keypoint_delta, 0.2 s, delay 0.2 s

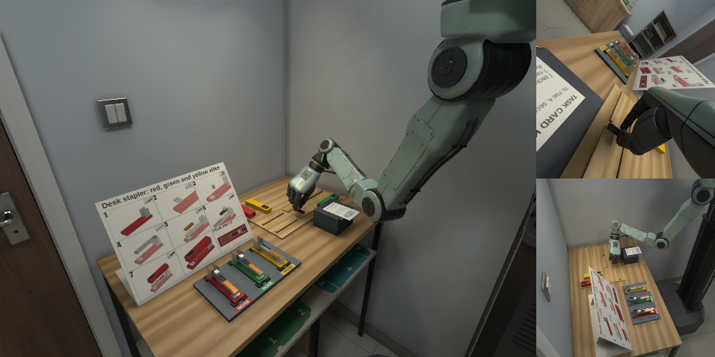R 109 549 950, -19 97 17, -76 -4 -65, 0, tips 19 43 149, 22 70 150, 8 53 81, -13 50 72. Base. Camera 1383, -1 41 91, 100 2 0

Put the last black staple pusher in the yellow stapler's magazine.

R459469420492497506493497506t501506498i501495498m500501499r500500500 B500500500
